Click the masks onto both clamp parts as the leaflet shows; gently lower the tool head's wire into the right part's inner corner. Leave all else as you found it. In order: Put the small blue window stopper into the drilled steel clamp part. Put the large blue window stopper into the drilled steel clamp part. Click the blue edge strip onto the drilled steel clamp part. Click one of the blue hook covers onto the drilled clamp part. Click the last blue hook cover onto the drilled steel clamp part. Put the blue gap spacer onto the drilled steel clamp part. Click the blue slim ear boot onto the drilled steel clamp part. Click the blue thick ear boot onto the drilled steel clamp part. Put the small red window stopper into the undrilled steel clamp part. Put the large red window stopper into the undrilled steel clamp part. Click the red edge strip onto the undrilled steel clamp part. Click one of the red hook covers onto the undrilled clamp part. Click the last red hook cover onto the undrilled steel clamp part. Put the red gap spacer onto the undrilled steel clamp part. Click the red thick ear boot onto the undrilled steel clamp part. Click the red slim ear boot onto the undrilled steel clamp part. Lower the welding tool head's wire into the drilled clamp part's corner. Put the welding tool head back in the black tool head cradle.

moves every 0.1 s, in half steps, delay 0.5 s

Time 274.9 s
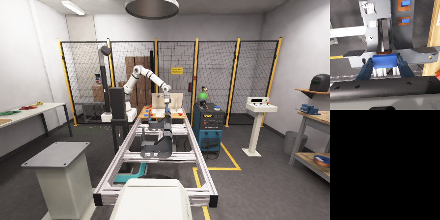C517 R505608598500600501505500600053e432504633

hold
hold
hold
hold
hold
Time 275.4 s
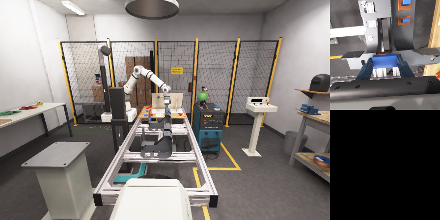C517 R505609598500600500505500600053e432504633

R501500502500500500513
hold
hold
hold
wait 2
R500486500
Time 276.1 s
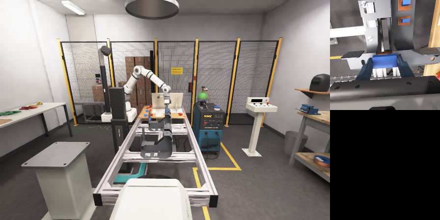C517 R505609598500600500505500600057e432504633

R501472502
R504460509499498498500
R508458523500494500500
R522470547500484500500
R534488568500474500471
R540502585500466500500
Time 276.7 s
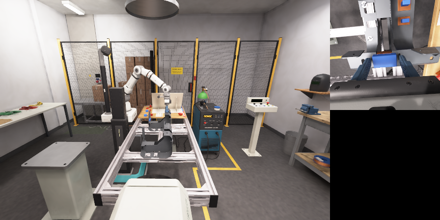C517 R505607598500600500505500600066e431503634

R540508594500462500500
R535514598500460500500
R529522599500460500500
R521530601500462500500
R516534599500462500500
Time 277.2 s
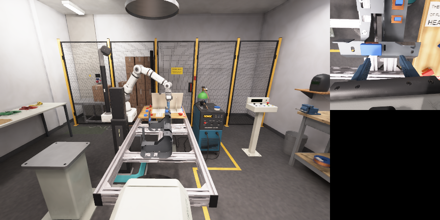C517 R511601611500600500487500599061e432502640

R508540598500460500500
R503544596500460500500
R501546597500462500500
R500546595500462500500
R500548593502462499500
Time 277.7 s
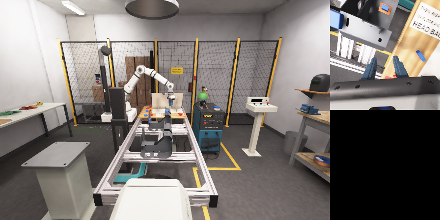C517 R518607637500600500454500589037e437503651

R498548589502462499500
R496546575500470500500
R497546559500480500500
R500538533
R501528511
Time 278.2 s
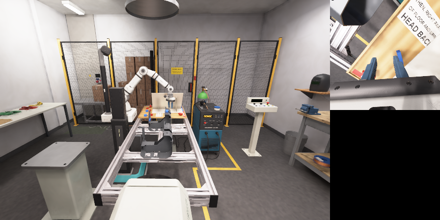C517 R518619662500600499426500567037e442506661

R500514500
hold
hold
hold
R499506498
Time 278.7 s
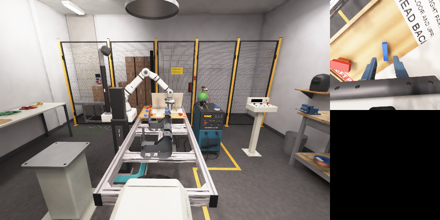C517 R517630675500600499416500555037e446511667

R496514497
R496530495500498500500
R496538497
R499540498
R500534500
R500524500
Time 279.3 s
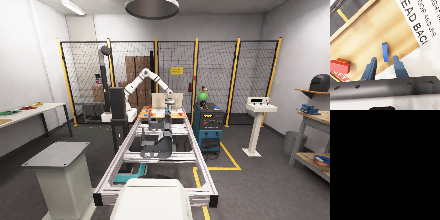C517 R517631674500600500416500555037e447511667

R500512500
R500506500
hold
hold
R500498500500500500463
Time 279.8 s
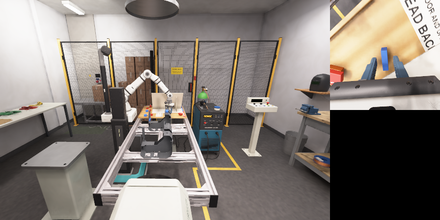C517 R516640674500600500416500554037e451515667

hold
hold
hold
hold
hold
hold
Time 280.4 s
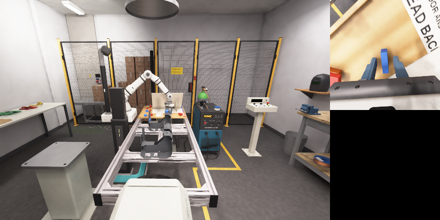C517 R516641674500600500416500554037e451516668

hold
hold
hold
R499488498
R496472497
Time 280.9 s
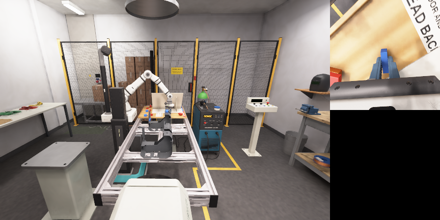C517 R516641674500600500416500554013e451516668

R486456484
R470448470500496500500
R451448448500490500500
R438452430500486500500
R431456420501484502500
R432456417499484503500
R438456414498484501500
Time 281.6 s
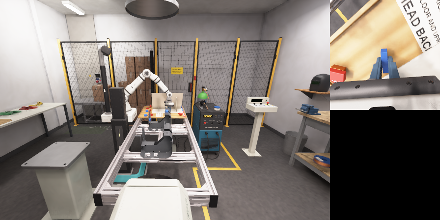C517 R513634671500600500415501553013e446510666

R443456412498484501500
R449454407499484503500
R459454404499484503500
R471454401498484501500
R482454396498484501500
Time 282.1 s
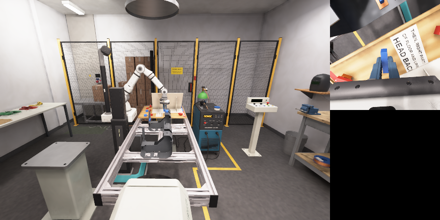C517 R499623653500600500409500542013e433500658

R494454394498484501500
R505456394498484501500
R514456394498484501500
R520456396500484500500
R527456397500484500500
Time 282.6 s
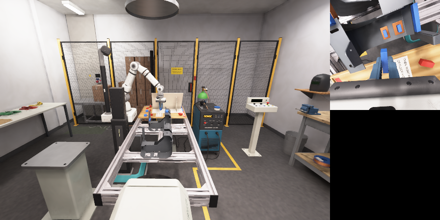C517 R488610625500600500404500527013e419493647

R529458402498484501500
R530464413498486501500
R526474428499490498500
R520496449499494498500
R513516467
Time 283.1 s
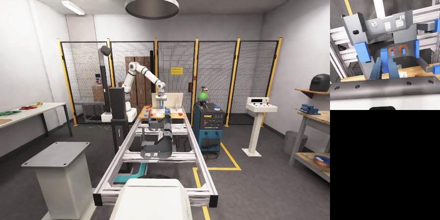C517 R492598598500600501401500513013e420495637

R507526486
R502524495
R500514500
hold
hold
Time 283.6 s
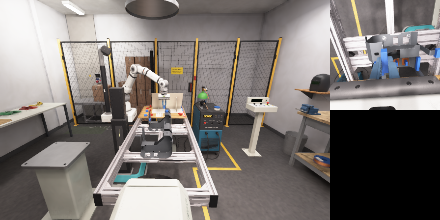C517 R498595581500600500400500505013e426501629

hold
hold
R500504500
R498508501
R498510501
R500510500
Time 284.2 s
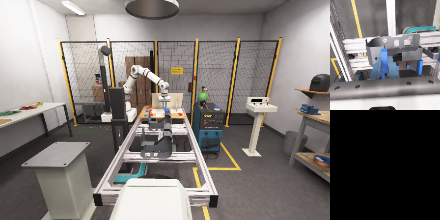C517 R499598581500600500400500505013e427502628

R500510500
R500510500
R500510500
R500510500
R500510500
R500508500
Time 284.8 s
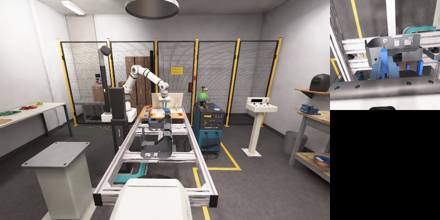C517 R498600581500600500400500505013e427503627

R498510501
R498510501
R498510501
R498510501
R498510501
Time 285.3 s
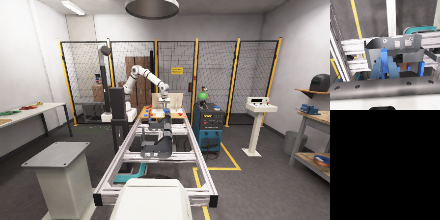C517 R499603580500600500400500505013e428504627

R498510501
R498510501
R498512501
R498516501
R498520501
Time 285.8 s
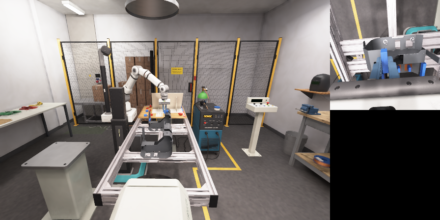C517 R499606581501600500400501505013e429504626

R498524501
R498526501
R502500499500500500500
R500500500
hold
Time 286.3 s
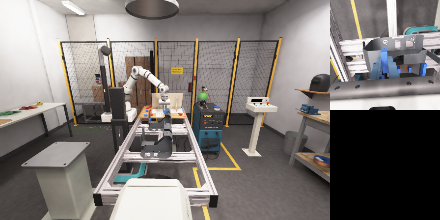C517 R499606581501600500400501505013e429505626

hold
hold
hold
R497498499498500501500
R497496499
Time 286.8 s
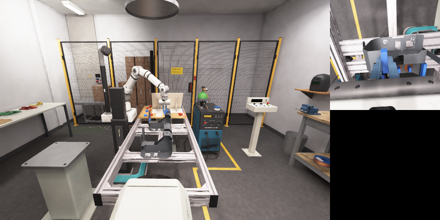C517 R499606581501600500400501505013e429505626

hold
R497500499
hold
hold
R500500500500500500500
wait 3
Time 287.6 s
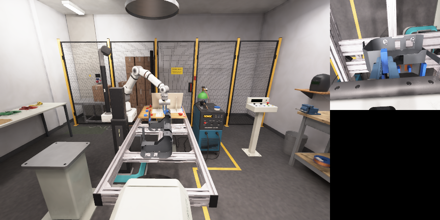C517 R499606581500600501400500505013e429505626

R500500500500500500513
hold
hold
hold
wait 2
R498488501
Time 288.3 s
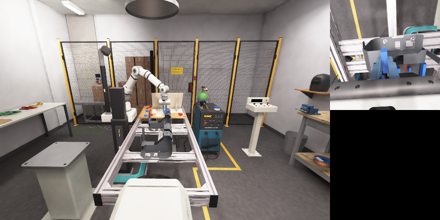C517 R499606581500600501400500505018e429505626

R496476502498502501500
R499460503498508501500
R503454507500516500521
R510462517500520500500
R516478530500524500500
R522486543500530500500
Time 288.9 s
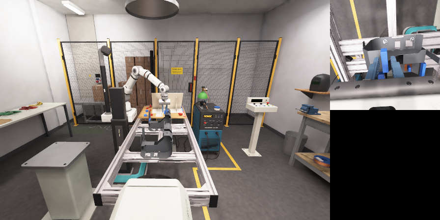C517 R498604580500600500400500505026e429504626

R527488547499532498500
R524488542499528498500
R519490535502524499500
R514494524502516499500
R510496517500508500500
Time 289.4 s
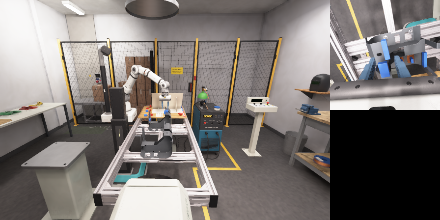C517 R501596586500600500403500524047e427502630

R507498510500504500500
hold
hold
hold
R498500501
